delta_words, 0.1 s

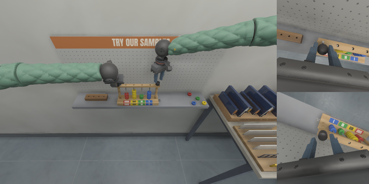R 132 459 589, 0 100 0, -82 0 -57, 38. L -138 474 565, 0 82 57, 100 0 0, 29. Base. Head 0 44. Camera 670, 0 70 72, 100 0 0

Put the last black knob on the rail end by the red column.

R right 0 tipaway 0 L down 2 away 17 ccw 1 close 6 B500500500 E501500
